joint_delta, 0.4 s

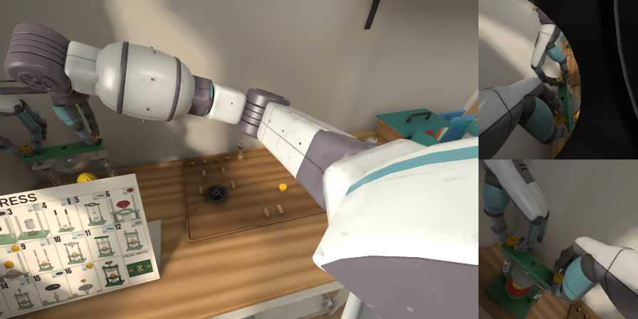R joints 95 40 -56 105 41 -104 71, 799 -193 299, 0 1 -100, 90 -43 0, 22, tips 21 37 153, 34 78 154, 9 81 155. L joints 107 4 -52 41 91 -95 -70, 886 -73 300, 0 -1 -100, 27 96 -1, 22, tips 23 -35 153, 34 -77 154, 8 -77 154. Torso joints 453. Base. Head -52 42. Camera 182 -66 637, 46 -59 -66, -79 -62 0

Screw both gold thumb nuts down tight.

R481555526499622678216511t500493500i500508500m500505500 L457585470705411649867510t498505499i500492500m500493500 B500500500
